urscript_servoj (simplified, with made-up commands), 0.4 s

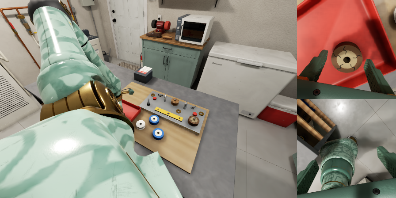R joints 79 46 -80 124 -139 116 -142, 374 -170 164, 0 0 -100, 0 -100 0, 110. L joints 21 117 -83 119 94 -26 2, 134 551 47, 0 0 -100, -18 -98 0, 69. Torso joints 392. Base. Head 64 42. Camera 85 76 575, 32 66 -68, 90 -44 0
right: servoj([1.3770, 0.7970, -1.3979, 2.1605, -2.4229, 2.0329, -2.4815])
right: rq_move(0)
left: servoj([0.3666, 2.0344, -1.4471, 2.0756, 1.6379, -0.4528, 0.0435])
left: rq_move(95)
set_torso([0.392])
set_base([0.000, 0.000, 0.0000])
set_head([1.1147, 0.7409])

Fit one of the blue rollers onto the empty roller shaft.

right: servoj([1.3762, 0.7986, -1.3975, 2.1623, -2.4230, 2.0324, -2.4808])
left: servoj([0.3183, 1.9727, -1.1455, 2.1579, 1.6288, -0.7259, 0.4863])
set_base([0.000, 0.000, -0.0003])
